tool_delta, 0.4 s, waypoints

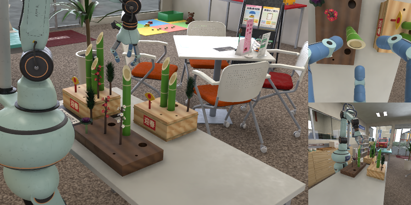R -97 460 1532, -9 96 28, 95 0 31, 56, tips 0 -36 146, 31 18 146, -31 18 146. Base. Camera 862, 1 39 92, 100 -4 0

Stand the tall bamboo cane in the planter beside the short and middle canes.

R491500524501500499491t500505500i496498500m504498500
